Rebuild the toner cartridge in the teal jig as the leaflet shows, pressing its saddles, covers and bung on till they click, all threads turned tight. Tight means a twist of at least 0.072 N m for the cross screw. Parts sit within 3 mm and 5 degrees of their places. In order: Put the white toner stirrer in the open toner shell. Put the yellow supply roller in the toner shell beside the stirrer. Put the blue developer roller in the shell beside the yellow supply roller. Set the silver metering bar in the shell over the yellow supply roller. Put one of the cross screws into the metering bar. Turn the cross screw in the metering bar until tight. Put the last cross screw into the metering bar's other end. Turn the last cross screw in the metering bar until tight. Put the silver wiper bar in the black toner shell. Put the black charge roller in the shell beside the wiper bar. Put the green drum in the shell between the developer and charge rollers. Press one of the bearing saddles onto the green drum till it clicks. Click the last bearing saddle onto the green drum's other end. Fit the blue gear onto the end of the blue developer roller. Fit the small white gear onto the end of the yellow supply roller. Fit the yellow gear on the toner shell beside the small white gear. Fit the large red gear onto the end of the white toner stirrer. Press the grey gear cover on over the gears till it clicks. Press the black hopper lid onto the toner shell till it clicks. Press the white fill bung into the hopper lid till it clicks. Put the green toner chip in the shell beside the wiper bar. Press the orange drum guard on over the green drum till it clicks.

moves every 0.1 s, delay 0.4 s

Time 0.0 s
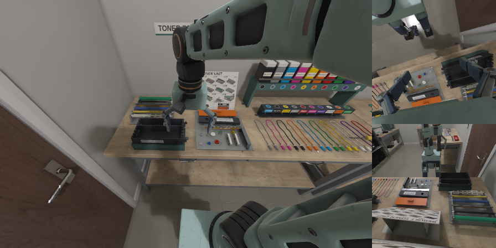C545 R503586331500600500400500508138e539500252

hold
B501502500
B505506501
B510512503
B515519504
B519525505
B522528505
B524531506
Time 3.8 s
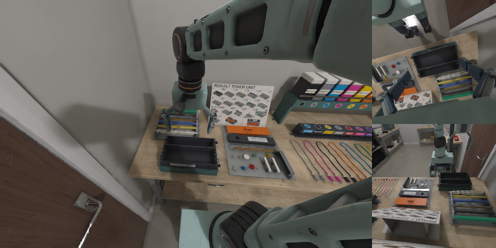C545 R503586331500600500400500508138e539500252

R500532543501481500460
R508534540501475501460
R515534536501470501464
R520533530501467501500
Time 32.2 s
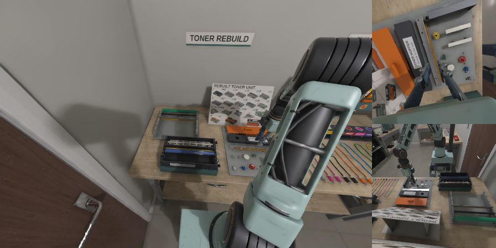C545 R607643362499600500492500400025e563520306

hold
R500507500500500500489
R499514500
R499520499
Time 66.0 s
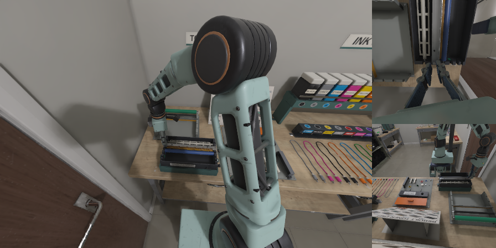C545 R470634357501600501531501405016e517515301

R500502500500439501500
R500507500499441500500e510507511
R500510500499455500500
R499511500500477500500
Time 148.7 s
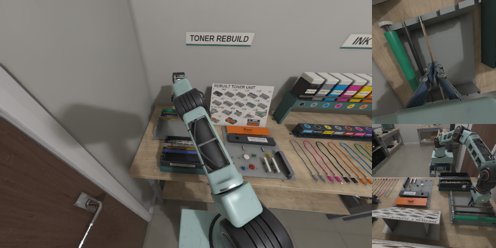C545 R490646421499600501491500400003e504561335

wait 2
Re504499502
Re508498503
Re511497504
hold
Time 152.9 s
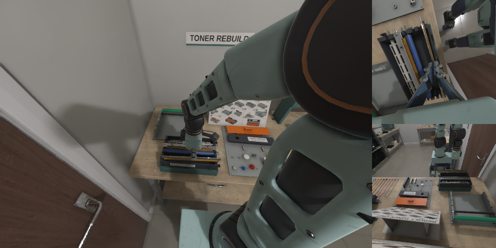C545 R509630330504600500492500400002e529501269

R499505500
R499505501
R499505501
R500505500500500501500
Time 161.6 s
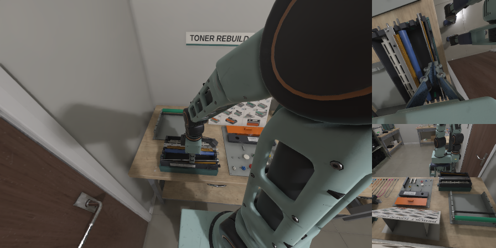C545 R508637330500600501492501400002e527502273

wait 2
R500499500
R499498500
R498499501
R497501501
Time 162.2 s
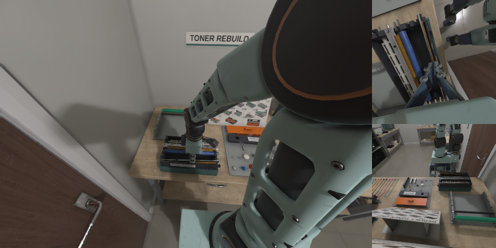C545 R508637330500600501492501400002e528502273

R498503500
R500504500
R502505500
R501504500
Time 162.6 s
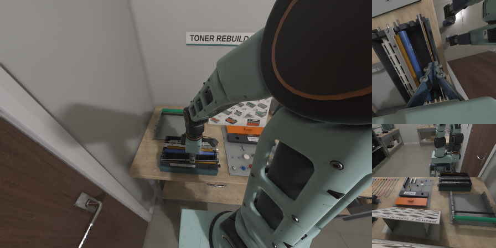C545 R508636330500600501492501400002e527502273

R501503500
hold
hold
hold
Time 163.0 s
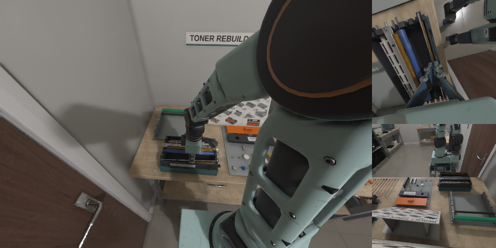C545 R507638330498600501492501400002e527502274

hold
R500502500500500498510
R500502500500500498507
R500501500500500499500
hold
R500499500
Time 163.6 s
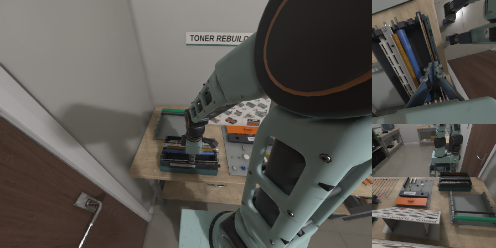C545 R507638330498600501492501400002e527502275

R500490501
R499479503
R498477509
R496483518501500500519
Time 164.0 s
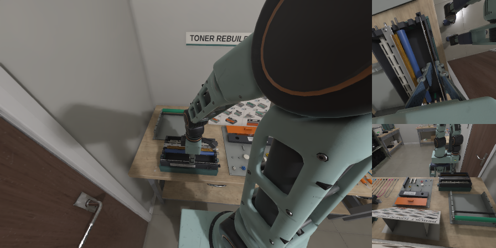C545 R508638330499600501491501400013e527503275

R494493533502500500500
R492501543502500499500
R491506549502500499500
R491507553503500500500
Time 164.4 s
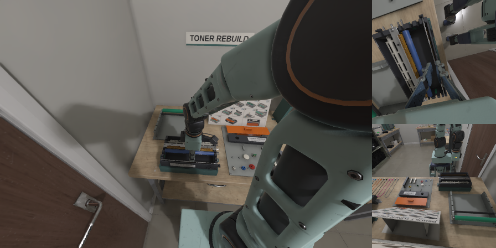C545 R507632332500600501492501400013e529502271

R491507553504500500500
R490507553504500500500
R490507553504500500500
R490507553504500500500e485521532
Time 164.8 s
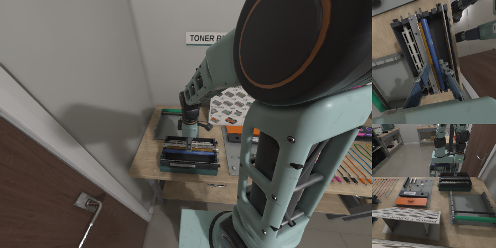C545 R504631349501600503492503400032e524505282

R490507554504500500500
R489507553504500500500
R490507553504500500500
R491507553504500500500
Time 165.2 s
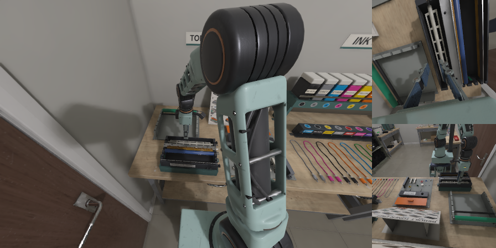C545 R500634372501600507492507401032e518513298

R490507553504500500500
R490507553504500500500
R490507552504500500500
R490506549504499500500
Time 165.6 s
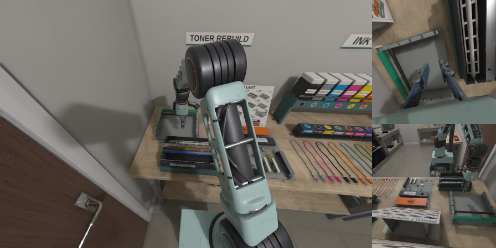C545 R496637395502599511492511401032e512524313

R492505541
R495504529503500500500
R497502515
R499499505
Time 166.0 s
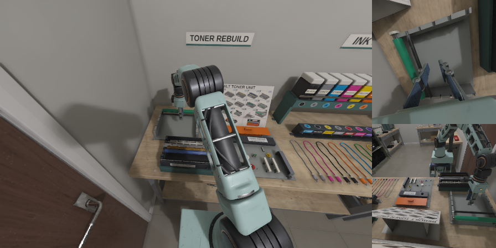C545 R492640418502599515492515402032e510541327

hold
hold
R501508500501500501492
R501515501
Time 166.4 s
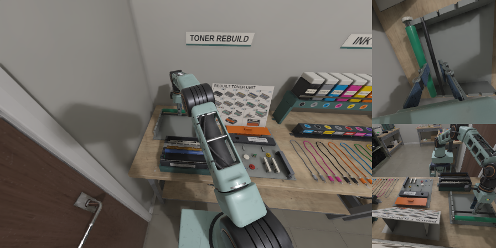C545 R490642431502598518492518402032e509555335

R501517501
R500515501500500501500
R500509500
hold
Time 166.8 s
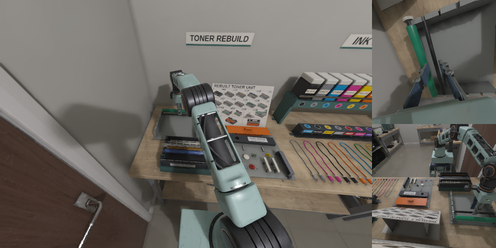C545 R490642431502598519492519402031e509555335

hold
hold
R500500500500500500485
hold
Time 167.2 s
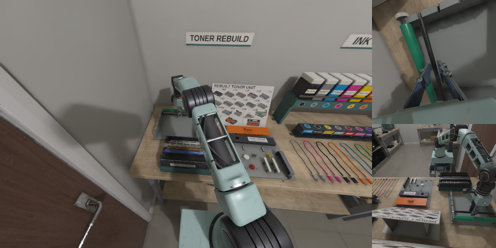C545 R490649431501598519492519402024e510557335

hold
hold
hold
hold
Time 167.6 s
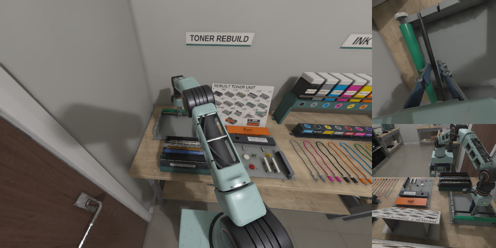C545 R490649431501598519492519402022e510557335

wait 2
R500489500
R500478498
R502474491498500500500
R503479483496500500500
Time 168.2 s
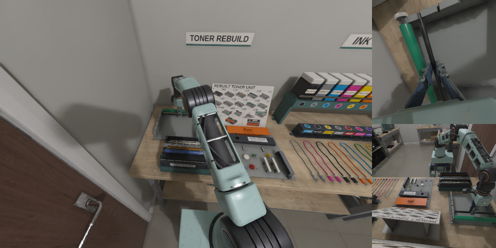C545 R490649431501598519492519402013e510557335

R506486471493501500500e500477488
R508490460491501500500e500473484
R509492452489500500500
R510492449488500500500
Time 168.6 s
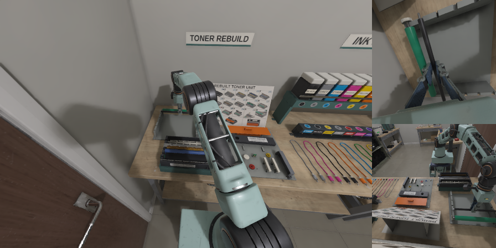C545 R490640429501598518492518402013e510553334

R510492449488500500500
R510492448488500500500
R510492448488500499500
R510492448487500500500
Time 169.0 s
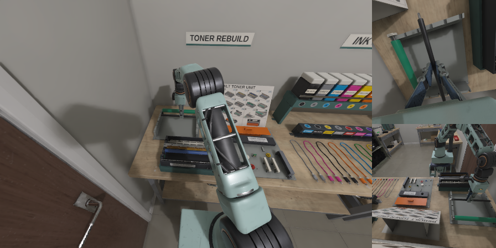C545 R494636411500600505491505401013e511541327

R510493449487500500500
R510493449488500500500
R510492449488500500500
R510491448487500500500
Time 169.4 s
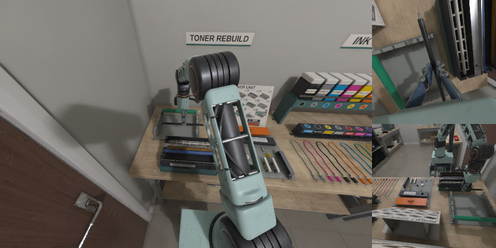C545 R498633389500599489491489401013e515529319

R510492448487500500500e503487484
R509492449488500500500
R509493452489500500500
R509496457490500499500
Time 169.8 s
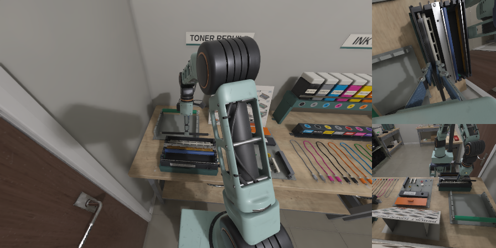C545 R502629366500596472491472404013e518522312

R507505466491500500500
R504513478494500500500
R502519489
R501520496499500500500
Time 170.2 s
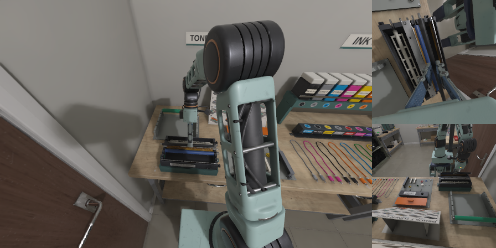C545 R506627345500590457491457410013e520516304

R500512499
R500504500500500500500
hold
hold
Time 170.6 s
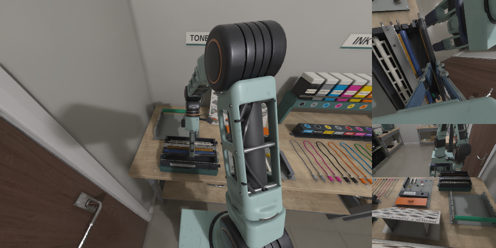C545 R508633336500587450491450414013e521516304

R499505499
R498510499500500501500
R497513499
R497512500500500501500
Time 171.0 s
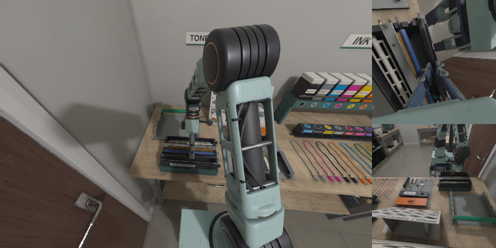C545 R508635336500587450491450414013e521517306

R499511500501500503500
R501509500501500504500
R502505500
R501502500500500501500
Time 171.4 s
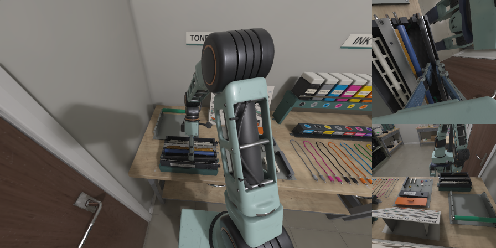C545 R507639336499587450491450414013e520518308

hold
hold
R500501500500500500510
R500499501500500500506
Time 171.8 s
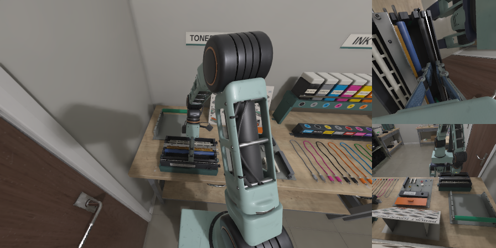C545 R507642336495587450493450414013e521519310

R501490506
R501479513
R501470521501500500500
R500467529502500500500
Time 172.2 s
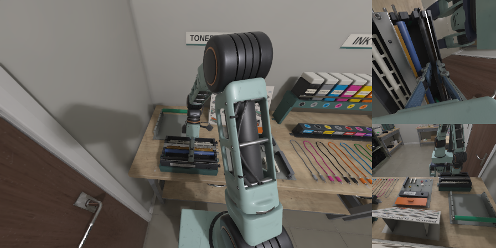C545 R507642336495587450493450414020e521519310

R498474537505500499500
R495486543508500499527
R492499548510500499500e491510511
R490506551512500499500
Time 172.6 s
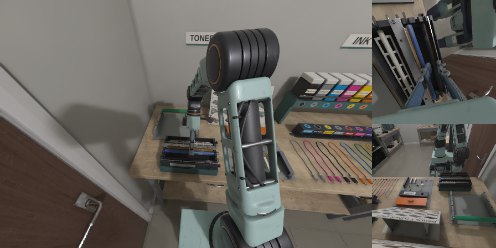C545 R507632343495587451494451413019e522518308

R489510553514500499500
R490510553514500499500
R490510553514500499500
R490510554515500499500
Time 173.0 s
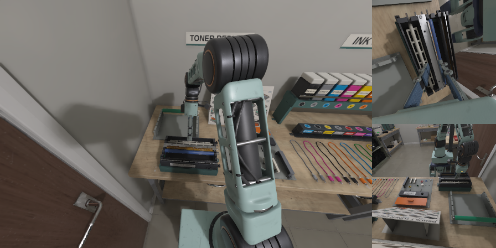C545 R505627362496593462493462408035e521521311

R490510554515500499500
R490509555515500499500
R490510554515500499500
R490509554515500499500
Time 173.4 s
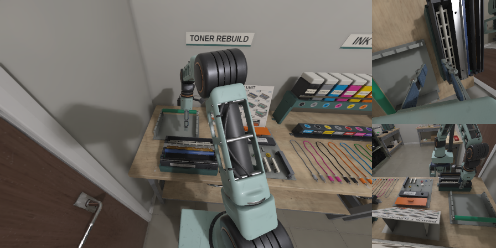C545 R501631385498598481492481402046e518528318

R489509554515500499500
R489510553514500499500
R490510554514500499500
R491509551514500499500
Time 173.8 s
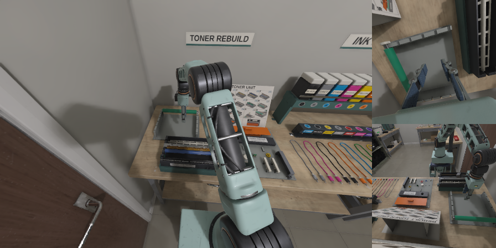C545 R497635409500600502492502400046e514536325

R492507540512500499500
R494504528509500500500
R497502515505500500500
hold
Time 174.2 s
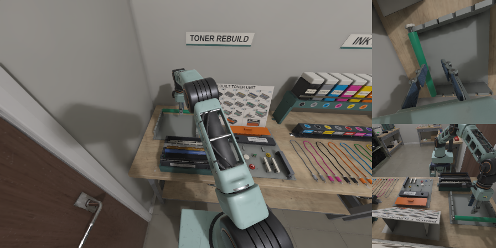C545 R493639431502598521492521403046e511550332

R499501501
hold
R500500500
R500501500500500500494
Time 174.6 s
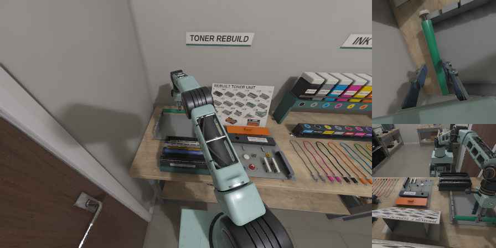C545 R491640442503595530492530405046e509559336

R500508499
R499515499
R499518499501500501500
R499515499e496501500
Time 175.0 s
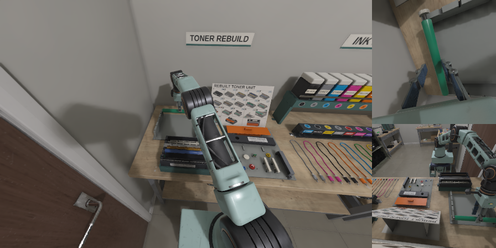C545 R490641442503595531492531405046e509559336

R500508499
R500503500
hold
R500500500500500500485
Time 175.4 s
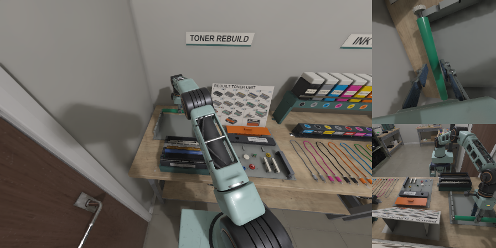C545 R490647441502595531492531405040e509560336

hold
hold
hold
hold
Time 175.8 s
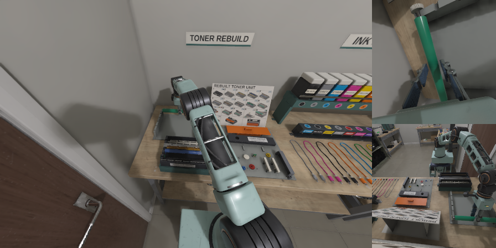C545 R490648441502595532492532405040e508560336

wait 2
Re509500504
Re514500505
R500501499499500500500e516501506
Re517502506
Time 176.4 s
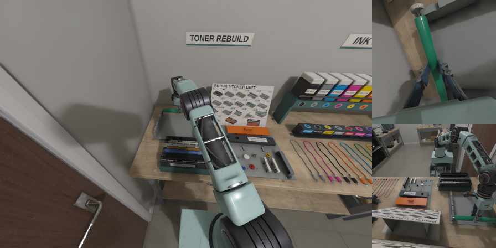C545 R490648441502595532492532406029e508560336

Re517503506
R499501499e517503504
Re517504505
Re517506505
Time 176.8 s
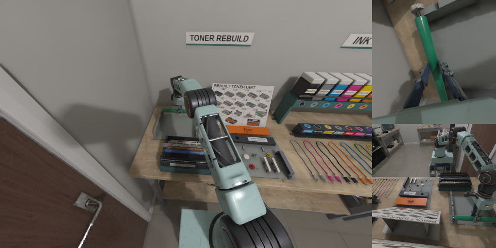C545 R490648441503595532492532406029e513560337

Re516507505
Re516508505
R499501499e516509505
Re516511505
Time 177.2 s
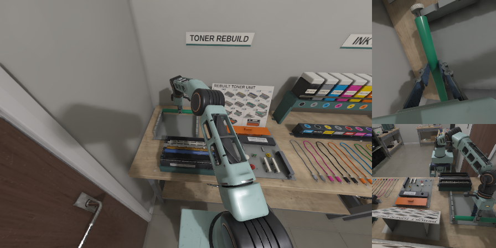C545 R490648441503595532492532406029e519561340

Re515512505
Re514512504
R499498499e513512503
R499489499
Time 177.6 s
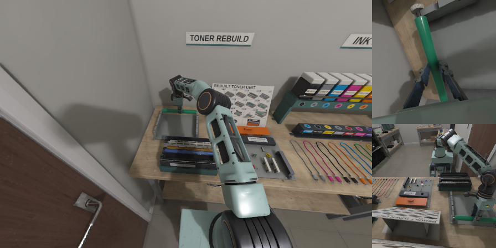C545 R490648441503595532492532406029e525564342

R500479497
R501474491
R503478482
R506485471
